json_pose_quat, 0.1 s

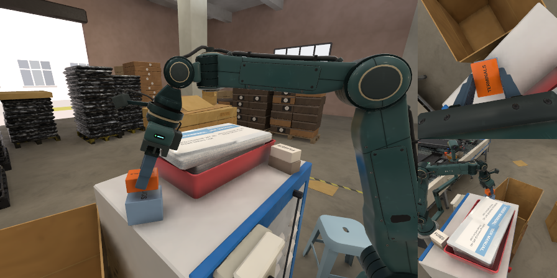R 420 264 1224, 21 31 -93, 83 -56 0, 44. Camera 83 431 1412, 64 -71 -29, -74 -67 0
{"arm": {"position": [0.420, 0.264, 1.224], "rotation": [0.091, -0.866, -0.461, -0.169], "gripper": 0.044}}

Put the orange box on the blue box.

{"arm": {"position": [0.419, 0.265, 1.211], "rotation": [0.086, -0.867, -0.462, -0.165], "gripper": 0.034}}
